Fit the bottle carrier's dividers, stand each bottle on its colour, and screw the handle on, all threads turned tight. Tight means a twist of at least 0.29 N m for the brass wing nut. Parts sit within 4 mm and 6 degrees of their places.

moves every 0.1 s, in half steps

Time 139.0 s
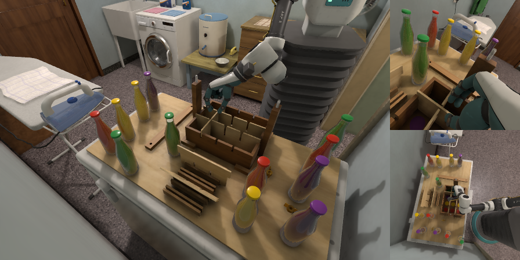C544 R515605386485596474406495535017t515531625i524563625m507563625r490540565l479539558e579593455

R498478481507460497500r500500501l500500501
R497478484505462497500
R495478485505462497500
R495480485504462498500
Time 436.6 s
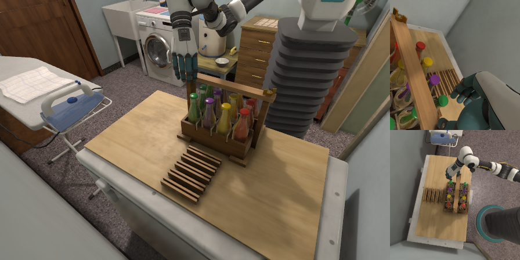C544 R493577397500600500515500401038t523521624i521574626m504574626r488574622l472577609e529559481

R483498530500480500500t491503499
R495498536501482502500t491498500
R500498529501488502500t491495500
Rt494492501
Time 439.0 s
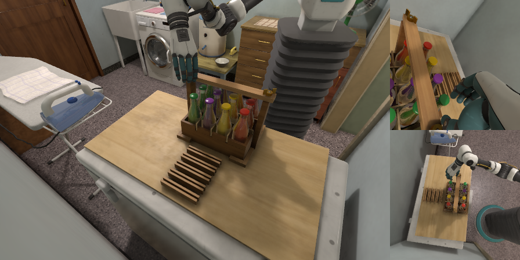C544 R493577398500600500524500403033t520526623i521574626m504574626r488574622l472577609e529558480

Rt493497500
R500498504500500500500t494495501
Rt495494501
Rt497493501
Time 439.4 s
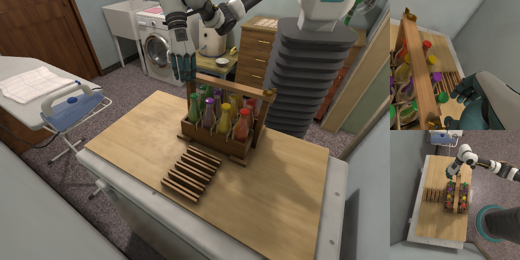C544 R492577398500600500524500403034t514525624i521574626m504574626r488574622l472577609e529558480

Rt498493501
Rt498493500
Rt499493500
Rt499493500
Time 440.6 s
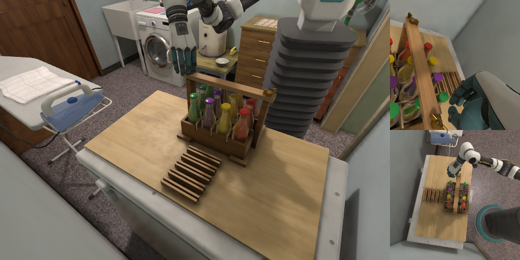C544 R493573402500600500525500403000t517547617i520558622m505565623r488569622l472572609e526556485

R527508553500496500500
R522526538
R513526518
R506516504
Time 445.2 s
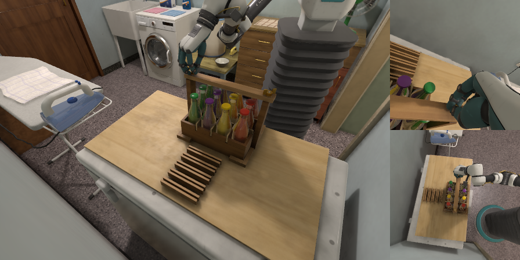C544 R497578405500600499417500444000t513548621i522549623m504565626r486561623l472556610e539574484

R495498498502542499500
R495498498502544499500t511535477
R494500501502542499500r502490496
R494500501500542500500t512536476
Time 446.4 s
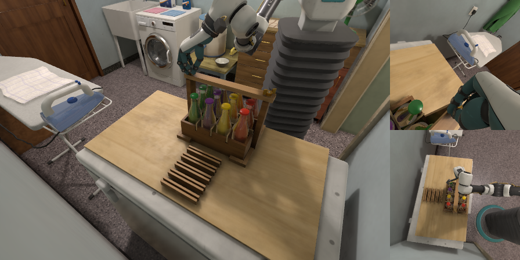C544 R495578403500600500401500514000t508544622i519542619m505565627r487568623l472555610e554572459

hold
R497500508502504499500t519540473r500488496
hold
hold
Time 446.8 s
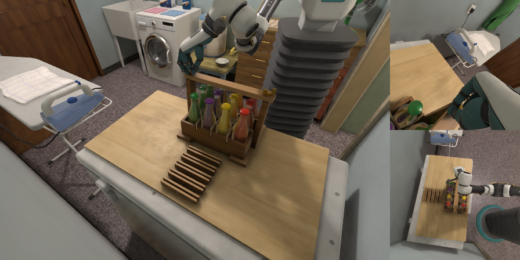C544 R495578403500600499401500515000t508544622i519541619m505565627r487568623l472555610e554572459

R497500508502492499500t515529485i501497498m499490496r501492498
R500500509502482499500t504507498i500499500m500498499r501498500
R501500511500476500500t500498500i500502500m500502500r500502500l500502500
R500500509500474500500t499496500i499504501m500504500r500504500l500504500
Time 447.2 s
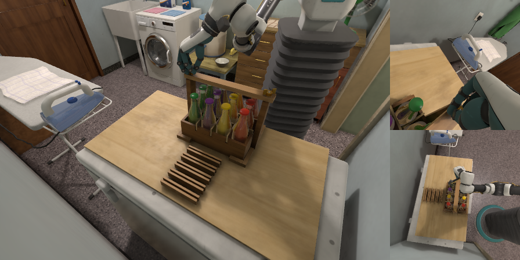C544 R495578403499600499400499504000t508543623i519541619m506565627r487568623l472556610e553574462

R502500510502468499500t501491501i499509502m500507500r500506500l500508500
R507498510502466499500t505484501i498526506m499511499r500509499l500513500
R504498509502476499500t506484502i499530507m499506499r500503499l500510500
R502498508t506489501i501535507m499500499r500498499l501509500
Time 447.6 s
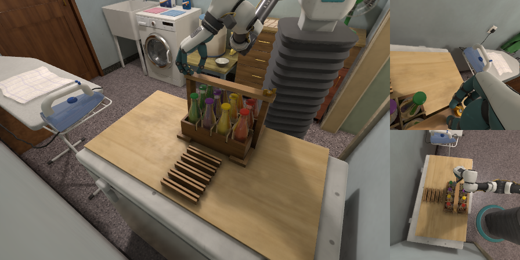C544 R496577404500600500401500484025t512527624i519559622m505575626r487575622l472569610e550576467

Ri502533504m499496499l500505500
Rt502498501i503512502
Ri501497501m500498500
Rt501499500i500489500
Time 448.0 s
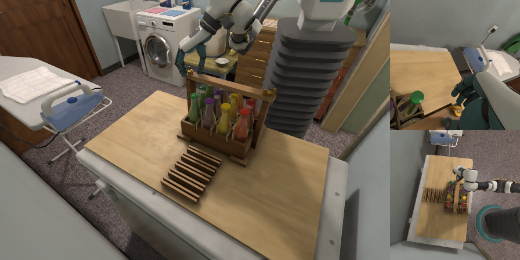C544 R495578405500600500401500484035t514524625i521577626m504571625r487572622l472572610e550576467

Rm500499500r500499500
Ri500496500
R502494504
R502482504
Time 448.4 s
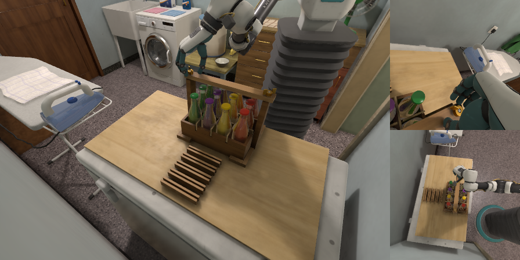C544 R495578404500600500401500484032t515523624i521571625m504570625r487571622l472573610e550576467

R500468504
R494446505498498501500
R482432513497494499500t500494500i500506500m500506500r500506500l500507500
R462432538497488499500t500483500i500516500m500516500r500517500l501514500
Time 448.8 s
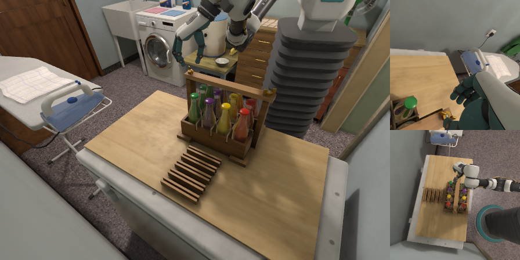C544 R492567406500600499402500481037t515521624i521573626m504573625r487574622l472576610e546571466

R446442563497484499500r500514500
R449454579500486500500r500511499
R463462581503490501500m500504500l500503500
R483472563503496501500r500502500l500503499
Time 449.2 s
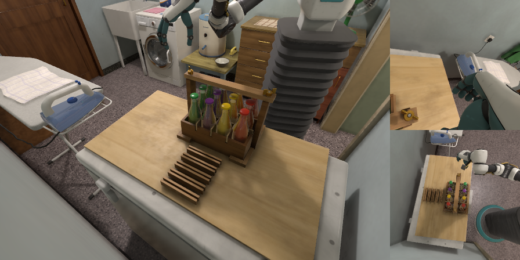C544 R482559422500600500404500472064t515507624i521586626m504586625r487587621l473588610e529562485

R493480541
R501488515500502500500
Rl499503499
hold
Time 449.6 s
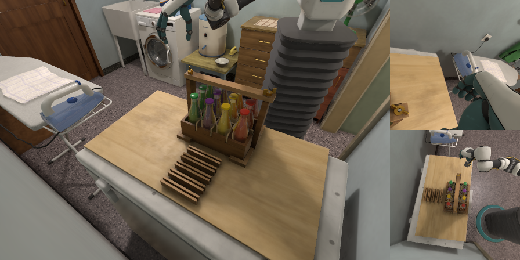C544 R482557425500600500404500473065t515506624i521586626m504587625r487588622l473586610e524556495

hold
hold
hold
R502484495t500507500i500495500m500494500r500494500l500498499
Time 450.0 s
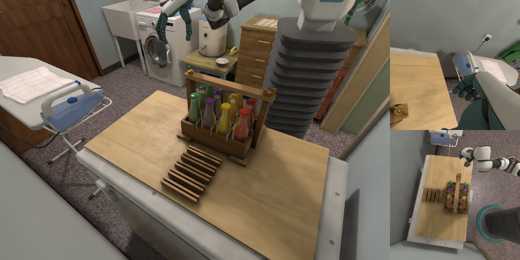C544 R482557425500600500404500473065t515506624i521586626m504587625r487588622l473587610e524556495

R501472484496500502500t500513500i500489500m500488500r500488500l500492499
R497462457490498502500i500489500m500488500
R494462432486496504500t501505500i500498500m500499500r500494500
R495472405487494506500t502519497i500491499m500496499r500496500l499496500
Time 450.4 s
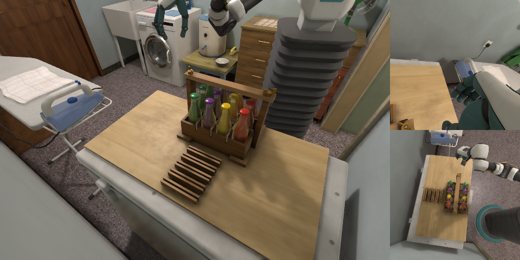C544 R480550415499600493404497472044t515518624i521577626m504577625r487576622l473579609e529559480

R498492393490494507500t500502500i500497500m500498500r500498500
R504518390t501515497i500488498m500492499
R510542398500502504500t499493501i500502500m500499500
R519562409506504504500
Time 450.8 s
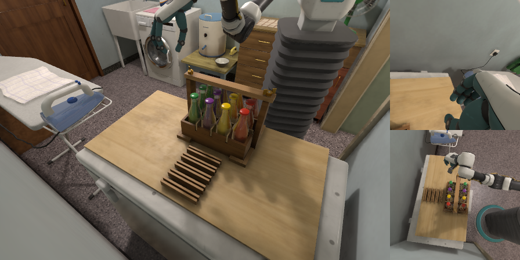C544 R481556393496600491405494471029t515527623i521570625m504572625r487575622l472576609e542558458

R531576426510506502500
R547586458508508498500
R557588491507510497500
R557584517506506495500
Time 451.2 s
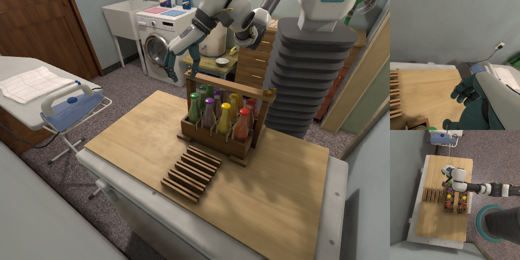C544 R490574385498600498403497475038t515520624i521574625m504574625r487575622l472576609e553564451

R551574524506502495500
R536556521505496496500
R520536510501494497500
R508516503500494500500
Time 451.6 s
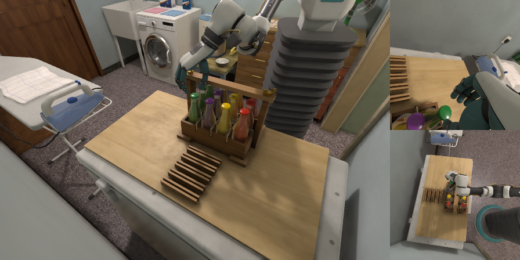C544 R496585389500600500404500473038t515520624i521574625m504574625r487575622l472576609e557573457

hold
hold
hold
R504508503
R504522503
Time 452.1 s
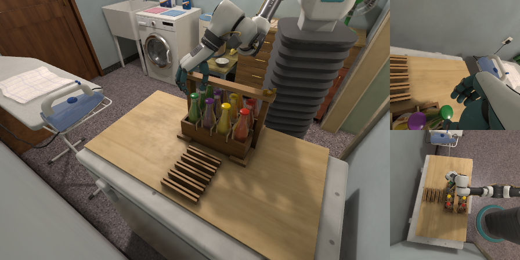C544 R496586388500600500404500472038t515520624i521574625m504574625r487575622l472576609e557574458

R504532503501500497500
R503528501t500504500i500495500m500496500r500494500l501494500
R503518501500500500500
R504508503t500504500m500496500r500494500
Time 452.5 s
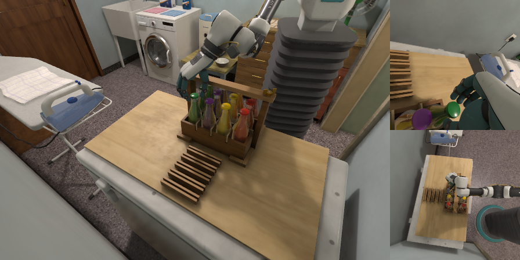C544 R497592388501600500404501472033t515523624i521571625m504571625r487570622l473572609e558576459

Rt500503500i500495500m500496500r500494500l500495500
Rt500503500m500496500r500494500l500495500
R503494501t500503500i500496500m500496500r500494500
Rt500504500i500495500m500496500r500494500l500495500
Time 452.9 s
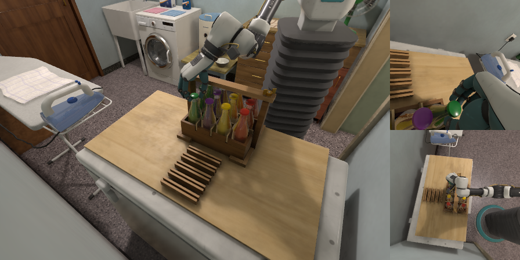C544 R497593389501600500404501472025t515526624i521566625m504567625r487563622l473566609e558576459

Rt500504500i501500500m500496500r500494500l500495500
Rt500499500i500501500m500495500r500494500l500495500
R503492501t501506499i500496499m500499500r500500499l500498500
R503490501t501513497i499492498m500498499
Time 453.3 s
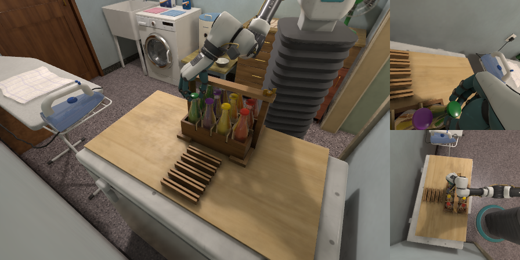C544 R497592389501600500404501472024t515526624i521566625m504564626r487557622l473561609e558576459

R499490503t501514496r500503500
R496492502t501514496m500497498
R497494504t501514496i500491498m500496498
R501498502t501514496i500490497m501495498
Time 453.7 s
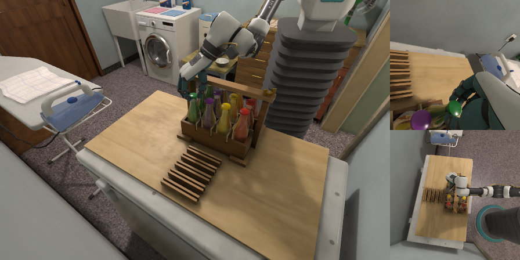C544 R496592389501600500404501472021t515529624i521565625m504565625r487560622l473561609e557575459

Rt501516496i500489497m501494498r500498500l500499500
Rt501512497i499492498m500495499r500499500
R504496503t500504499i500498500m500499500
Rt500499500i500502500m499502500r500502500l500502500
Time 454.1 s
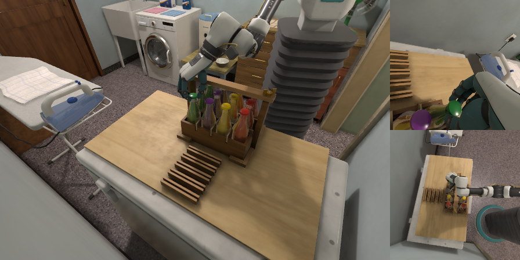C544 R496593389501600500404501472021t515529624i521565626m504565626r487559622l472561609e557576459

Rt500497500i500504500m500504500r500505500l500504500
R503496501t500495500i500505500m500506500r500507500l500507500
Rt500492500i500507500m500507500r500513500l500511500
Rt500494500i500505500m500505500l500511500
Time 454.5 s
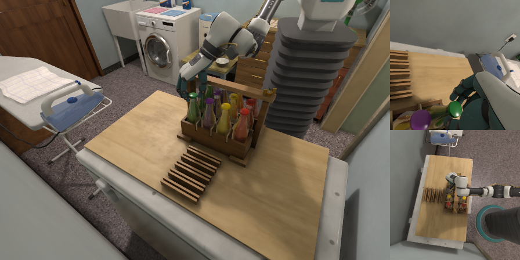C544 R496593389501600500404501472031t515524624i521570626m504571626r487567622l472568609e557576459

Rm500502500r500507500
Rt500499500
hold
Ri500499500
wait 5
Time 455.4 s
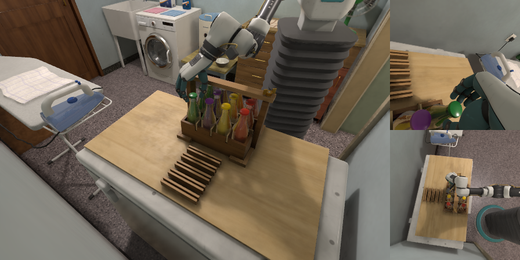C544 R496593389501600500404501472037t515520624i521572626m504573626r487573622l472575609e557576459

R503482501
R501464502
R499434503
R495414504
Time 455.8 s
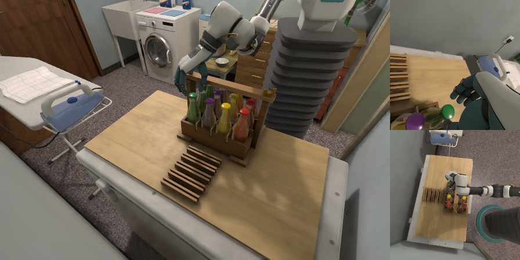C544 R495584389501600500404501472037t515520624i521572626m504573626r487573622l472575609e556573458

R483396506
R468394511t500494500i500506500m500506500r500506500l500506500
R442406523t500489500i500512500m500511500r500511500l501509500
R425426533
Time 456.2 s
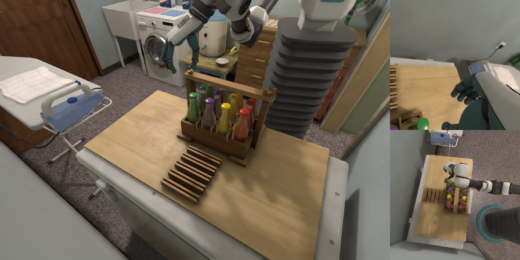C544 R486565392501600500404501472051t515514624i521580626m504580626r487581622l473582609e550562453

R415446540
R419458538l500504500
R441472530l499503500
R463482520
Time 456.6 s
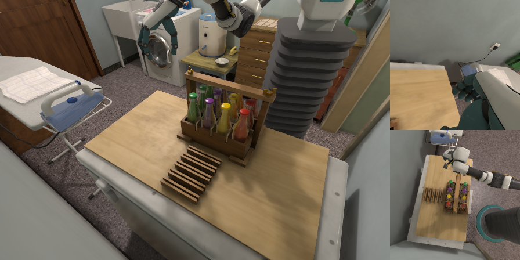C544 R471558398501600500404501472059t515509624i521584626m504584626r487584622l473587609e541552455

R485490509
hold
hold
hold
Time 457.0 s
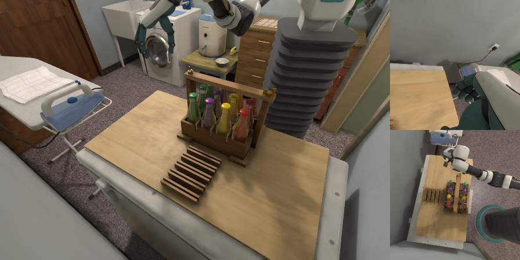C544 R470558399501600500404501472060t515509624i521584626m504584626r487584622l472587609e540551456

hold
hold
hold
hold
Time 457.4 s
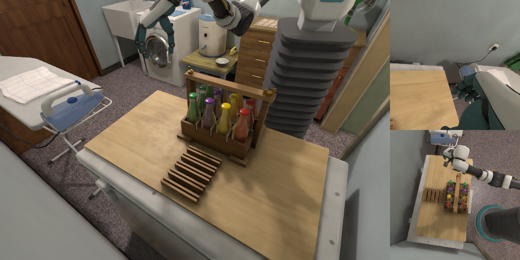C544 R469558399501600500404501472060t515509624i521584626m504584626r487584622l472587609e540551456

hold
hold
hold
hold
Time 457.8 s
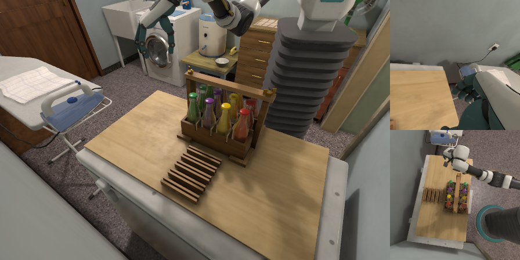C544 R469558399501600500404501472060t515509624i521584626m504584626r487584622l472587609e540551456

done
